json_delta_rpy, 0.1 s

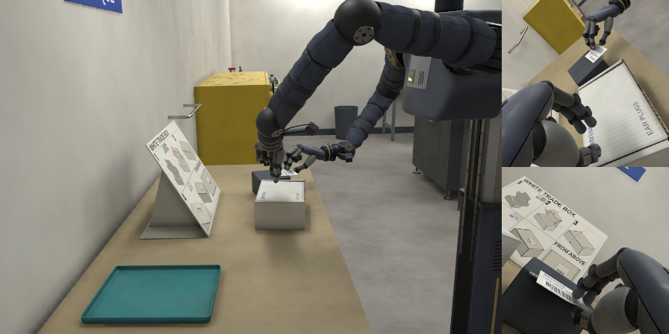R 421 -339 81, 76 11 -64, 64 9 77, 8, tips 15 34 124, 24 57 125, 6 58 125, -10 40 66, -21 39 60. L 516 8 158, -2 -20 -98, 9 97 -20, 19, tips 15 -30 125, 24 -64 125, 6 -64 126, -10 -40 66, -21 -39 59. Base. Camera 679 1260 508, -7 -97 -25, -100 8 -3

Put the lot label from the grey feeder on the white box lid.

{"right": {"grip": 0.00, "thumb": {"thumb_x": 0.0, "thumb_y": 1.3, "thumb_z": 0.0}, "index": {"index_x": 0.0, "index_y": -1.5, "index_z": 0.0}, "middle": {"middle_x": 0.0, "middle_y": -2.3, "middle_z": 0.0}}}
